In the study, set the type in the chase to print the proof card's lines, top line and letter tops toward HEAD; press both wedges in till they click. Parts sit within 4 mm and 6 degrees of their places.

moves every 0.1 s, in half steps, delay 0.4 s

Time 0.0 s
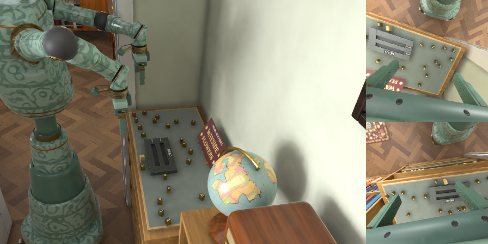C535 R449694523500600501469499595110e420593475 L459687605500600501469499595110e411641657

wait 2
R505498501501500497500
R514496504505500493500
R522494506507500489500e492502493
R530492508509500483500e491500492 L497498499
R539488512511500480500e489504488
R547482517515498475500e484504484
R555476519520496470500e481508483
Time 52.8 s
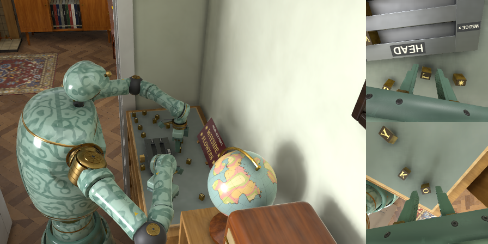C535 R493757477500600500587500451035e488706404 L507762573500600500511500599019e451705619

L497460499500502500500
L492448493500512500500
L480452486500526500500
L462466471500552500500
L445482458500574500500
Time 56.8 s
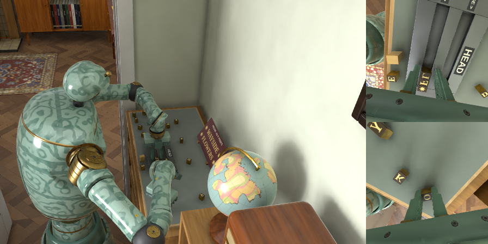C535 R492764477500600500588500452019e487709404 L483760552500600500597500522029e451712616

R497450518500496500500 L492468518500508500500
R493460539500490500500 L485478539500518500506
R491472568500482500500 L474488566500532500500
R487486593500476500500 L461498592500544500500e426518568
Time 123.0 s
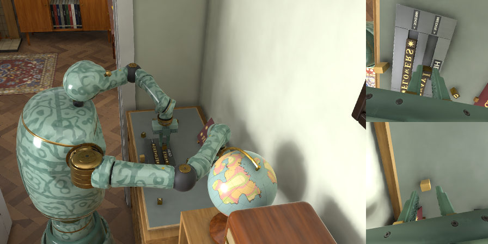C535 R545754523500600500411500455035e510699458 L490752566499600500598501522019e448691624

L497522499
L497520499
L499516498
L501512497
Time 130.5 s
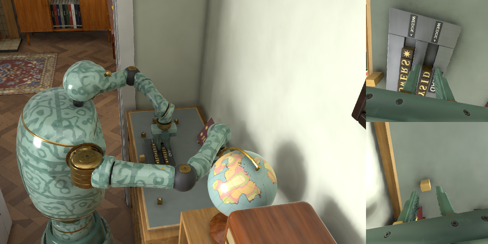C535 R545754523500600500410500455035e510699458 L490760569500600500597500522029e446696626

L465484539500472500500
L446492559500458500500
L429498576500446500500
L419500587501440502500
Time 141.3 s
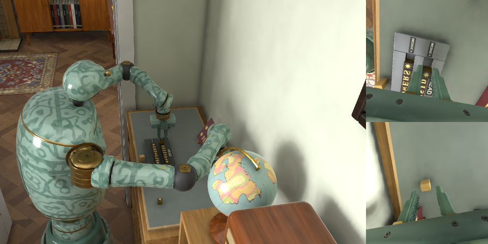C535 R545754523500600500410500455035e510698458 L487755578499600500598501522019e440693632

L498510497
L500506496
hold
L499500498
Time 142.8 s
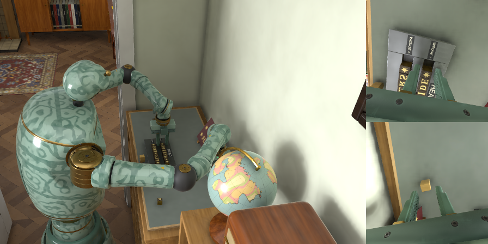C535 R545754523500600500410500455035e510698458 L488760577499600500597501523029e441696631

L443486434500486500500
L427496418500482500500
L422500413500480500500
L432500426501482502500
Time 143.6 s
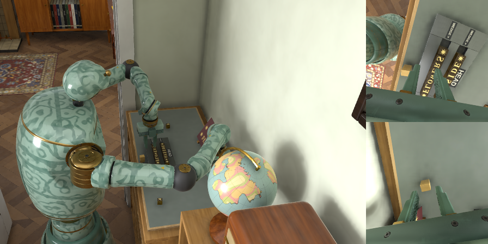C535 R545754523500600500410500455035e510698458 L471752558500600500593500537029e448686624

L500500500
hold
hold
L498504501500500500495
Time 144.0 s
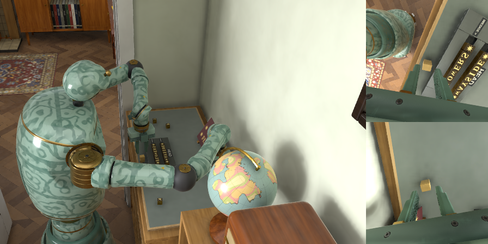C535 R545754523500600500411500455035e510698459 L466752552500600500591500540029e450685622

L498510501
L499516503
L499518503
L498518501
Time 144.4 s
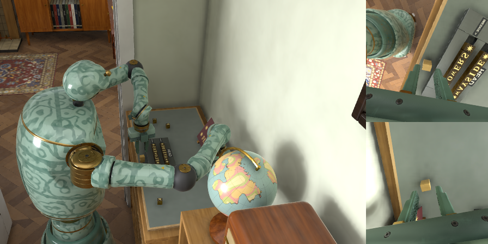C535 R545754523500600500410500455035e510698458 L466752552500600500591500540024e450685622

L499518498
L500516500
L500510500500502500484
hold
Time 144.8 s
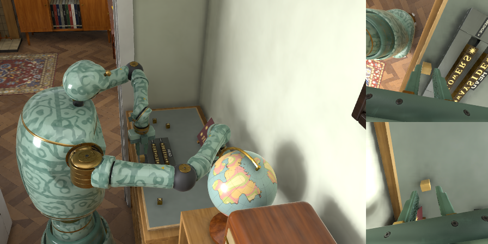C535 R545754523500600500410500455035e510698458 L466756553500600500591500540024e450688622

L497502499500500500500
hold
L497498499
L497480499
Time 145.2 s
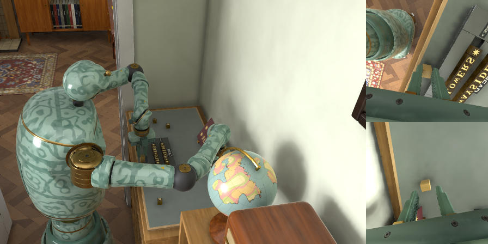C535 R545754523500600500410500455035e510698458 L466759553500600500592500540019e450690622

L502460508500502500500
L520450551500510500500
L538456598500520500500e433494564
L549474624500524500500
L546494619502524499500
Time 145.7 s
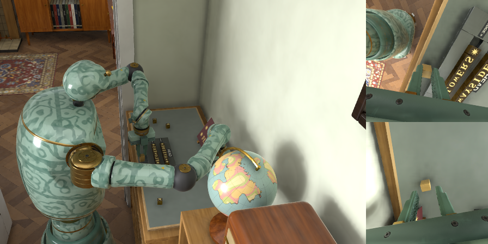C535 R545754523500600500410500455035e510698458 L466755553500600500592500539019e449687622

L530500575502516499500
L510500529
hold
hold
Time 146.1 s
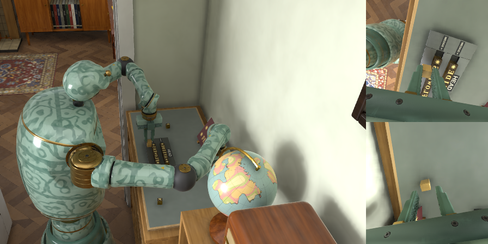C535 R545754523500600500411500455035e510699458 L475749576499600499597501525019e435688635

R500510500 L499508498
R501520502500502500500 L501516497
R501526502 L501520497
R500526500 L499520498
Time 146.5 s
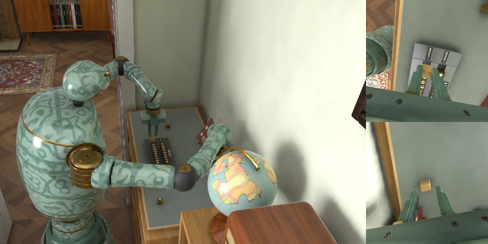C535 R545754523500600500410500455035e510699458 L476749580500600500598500522019e433688637

R498520501 L499518498
R498512501500500500473 L499514498
L500510500
L497506499
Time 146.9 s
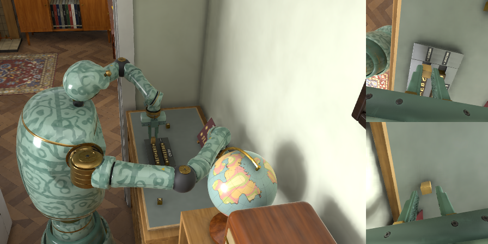C535 R545759523500600500410500456035e510701459 L476753579500600500598500522019e433691636

hold
L499500498
hold
hold
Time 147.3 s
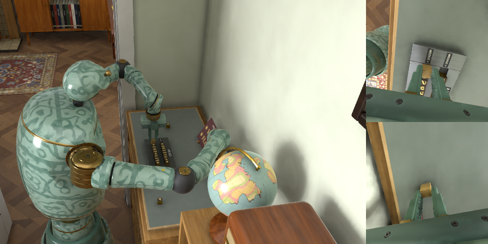C535 R545760523500600500410500456019e510702459 L477755579500600500598500522019e433693636

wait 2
L497506499
L497512499
L497514499
L499520498
L500524500
L498524501
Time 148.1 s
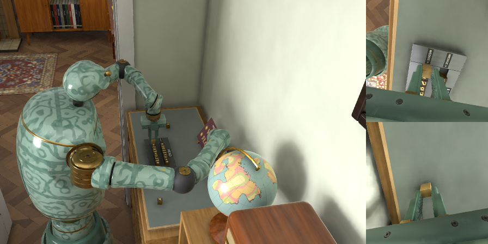C535 R545760523500600500410500456019e510702459 L477756579500600500598500522019e433693636

hold
hold
L498508501
L499502498501500502510
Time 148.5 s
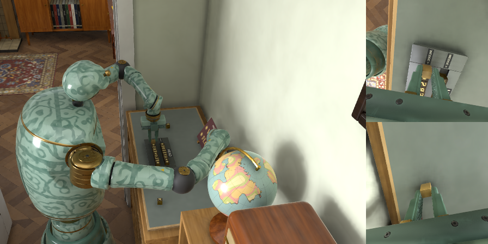C535 R545760523500600500410500456019e510702459 L477757579500600500598500522019e433694636

L499500498
hold
L498498501
R499496498 L498496501
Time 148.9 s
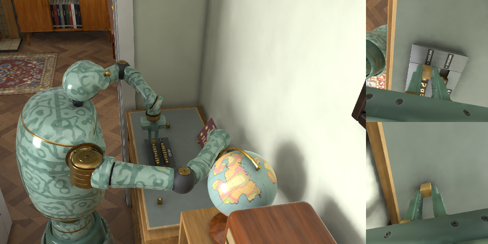C535 R545760523500600500410500456019e510702459 L476757579500600500598500522029e434694636

R499478498 L500482500
R498458501 L499464503500500500508
R489450509500502500500 L495454515
R476454523 L489454537500500500523
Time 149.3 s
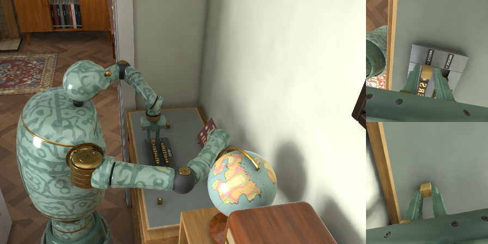C535 R545760523500600500410500456019e510702459 L476757579500600500598500522029e434694636

R456458544500504500500 L481454571
R435464563498508501500 L471454602
R419476579498510501500 L466454617
R411492586500510500500 L466458612
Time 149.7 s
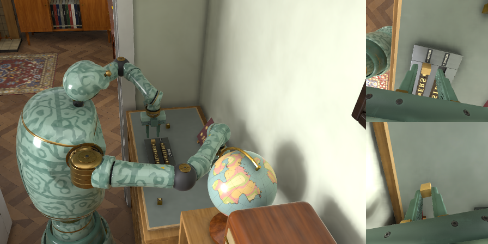C535 R543751525500600500410500457019e510697460 L476749582500600500598500522060e430689638

R409500590500510500500 L476466586
R407500591501510502500 L486478555
R409500590501510502500 L493488525
R410500587500510500500 L496496509
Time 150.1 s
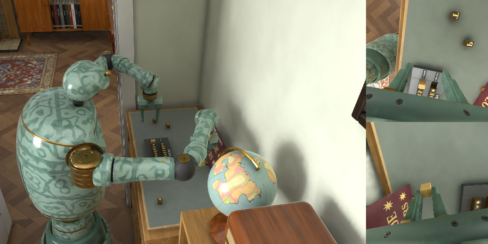C535 R527746541500600499407500463019e509696470 L469739605500600499598500522060e410686646

R409498590502510499500
R411498589502510499500
R415500581501508502500
R426500571501508502500
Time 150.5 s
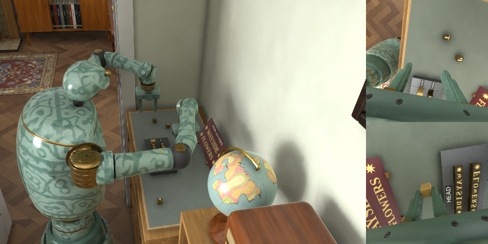C535 R508747560500600499405500470019e504697487 L467736612500600500598500522060e405686648

R447502552
R467502531502502499500
R486502513
hold
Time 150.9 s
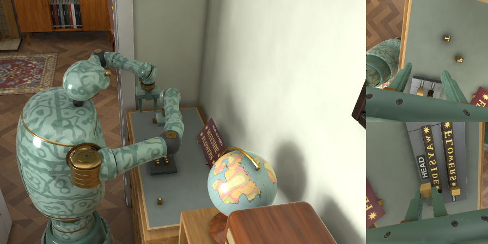C535 R490747577499600499403499477019e494697504 L467736612499600500598501522060e405686648

hold
hold
R499512498
R499526498500498500500
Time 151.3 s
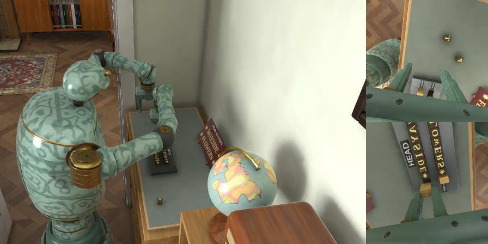C535 R486747581500600500403500477019e491697508 L467736612499600500598501522060e405686648

R499532498
R499530498500498500500
R499526498
R500522500e497522499
R500516500
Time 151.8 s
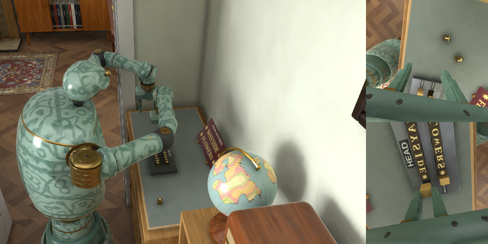C535 R486751581500600500403500477019e491700508 L467737612500600500598501522060e405686648

R499510498
R499504498
L499498498
hold
